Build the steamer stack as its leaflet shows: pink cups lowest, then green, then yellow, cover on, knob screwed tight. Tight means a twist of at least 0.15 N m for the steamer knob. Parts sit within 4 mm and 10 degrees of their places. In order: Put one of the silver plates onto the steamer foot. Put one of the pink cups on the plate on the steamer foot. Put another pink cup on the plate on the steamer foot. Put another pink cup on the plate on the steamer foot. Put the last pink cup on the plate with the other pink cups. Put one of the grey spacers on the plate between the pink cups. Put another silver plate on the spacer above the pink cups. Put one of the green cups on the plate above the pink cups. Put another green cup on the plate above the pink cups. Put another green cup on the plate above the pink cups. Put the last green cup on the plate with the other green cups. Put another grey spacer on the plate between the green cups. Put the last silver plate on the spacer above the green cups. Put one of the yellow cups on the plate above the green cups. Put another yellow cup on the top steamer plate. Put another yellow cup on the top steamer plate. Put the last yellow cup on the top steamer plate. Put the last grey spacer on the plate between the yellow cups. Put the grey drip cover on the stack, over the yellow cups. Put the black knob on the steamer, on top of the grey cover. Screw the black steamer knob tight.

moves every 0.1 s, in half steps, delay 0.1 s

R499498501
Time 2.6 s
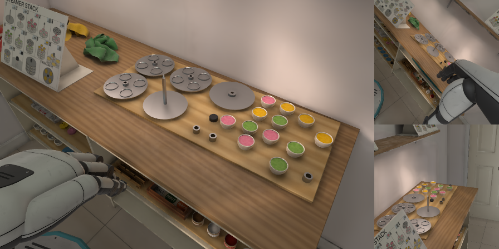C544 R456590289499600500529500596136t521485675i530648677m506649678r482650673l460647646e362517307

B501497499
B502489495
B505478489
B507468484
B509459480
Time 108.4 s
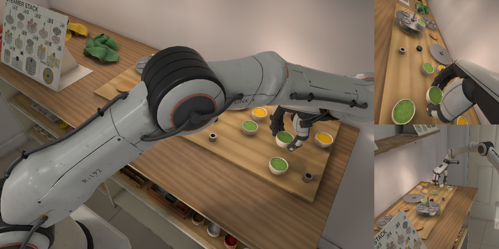C544 R570646390500600501464500593046t522532676i534599678m509599678r486558582l469559574e493548325

R399482528499484502500
R400486526499482502500r499502498
R399486528499482502500
R399486528499482502500
R399486528501482503500
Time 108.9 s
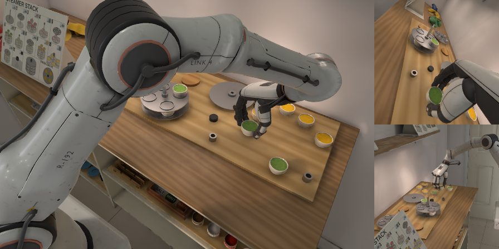C544 R546642397501600500452500588046t522532676i534599678m509599678r485560580l469560572e481537326

R399486528500482504500
R399486528498480504500
R399486528499480502500
R402486527501482503500
R400486531501482503500
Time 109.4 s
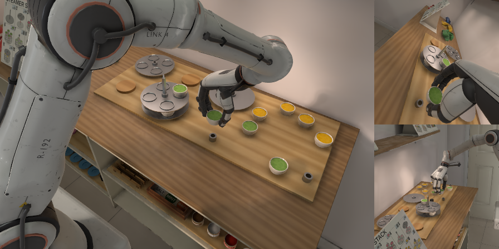C544 R516639405501600500436501576046t522532676i534599678m509599678r485560580l469560572e465527328

R403486532499482502500
R403486537499482502500
R408486541501484503500
R412486548501484503500
R412486555501484503500
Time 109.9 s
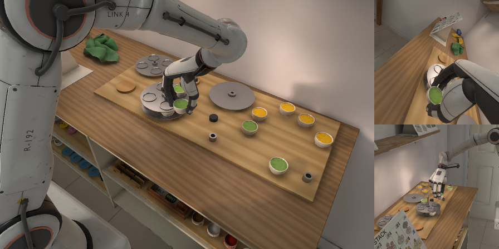C544 R492636414501600500425501566046t522532676i534599678m509599678r485560580l469560572e457524329

R416486561501486503500
R424488563501488503500
R431492562501488503500
R445500553504492502500
R461508539504496502500
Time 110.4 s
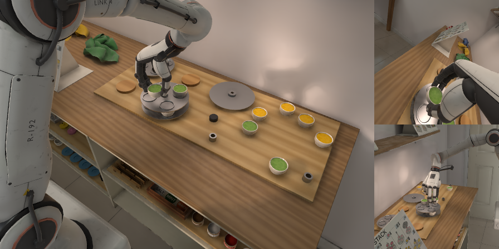C544 R469633433501600499416501554046t522532676i534599678m509599678r485560580l469560572e451527338

R478512522
R492508507
hold
R502498496
hold
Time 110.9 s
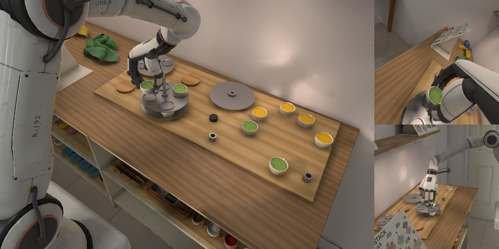C544 R464635437500600500416500554046t522532676i534599678m509599678r485560580l469560572e451528341

hold
hold
R502498496
R504498496
hold
hold
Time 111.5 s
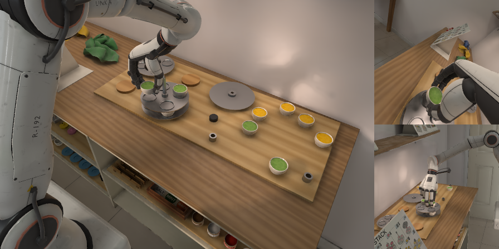C544 R465635437500600500416500554046t522532676i534599678m509599678r485560580l469560572e451528340

hold
R499512497
R499526497
R499530497
R499526497
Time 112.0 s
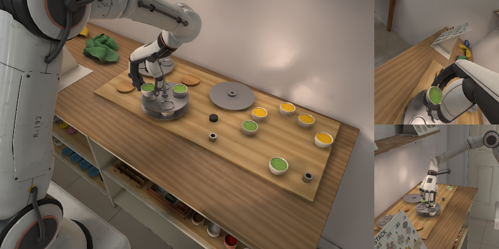C544 R465639437500600500416500554046t522532676i534599678m509599678r485560580l469560572e452529342

R499512497
hold
hold
R501498498
Rt501511498i499494498m500494498
Rt500504500i500498500m500498500
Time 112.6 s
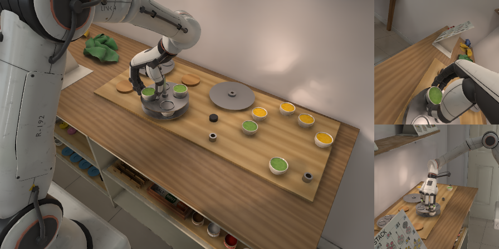C544 R465642437500600500416500554046t522532676i534599678m509599678r485560580l469560572e452530343

Rt500499500i500501500m500501500
Rt500499500i500501500
Rt500499500i500502500m500502500
Rt500498500i500503500m500503500
Rt500495500i500507500m500506500r500499502l500499502
